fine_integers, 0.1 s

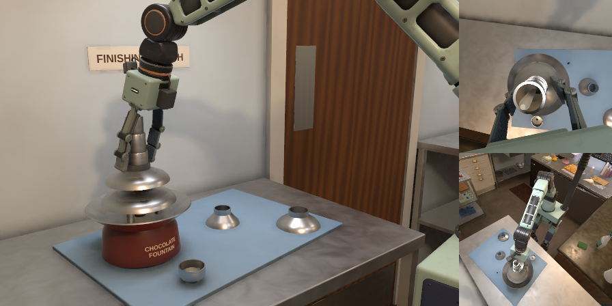R 676 187 225, 31 8 -95, 27 -96 1, 75. Base. Camera -83 669 444, 69 -69 -24, -71 -71 -1
67602,18670,22482,-30334,-4264,-4966,7546,0,0,0

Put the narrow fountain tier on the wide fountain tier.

67356,18566,22640,-30333,-4264,-4985,7545,-23,-18,-4
